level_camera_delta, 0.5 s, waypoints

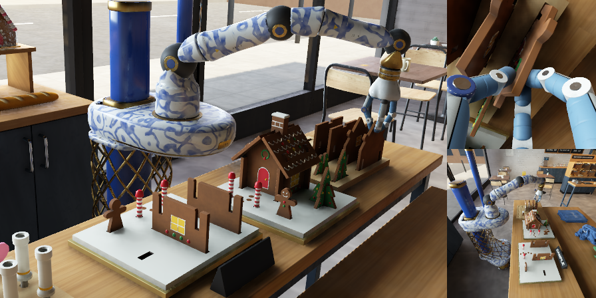R 477 433 1505, -6 100 5, 75 8 -65, 7, tips 0 -15 147, 9 7 145, -7 6 146. Base. Camera 573, 2 33 94, 100 -6 0

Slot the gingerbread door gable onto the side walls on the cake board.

R495440495500500500493t500510495i492494495m510493493 B500500500
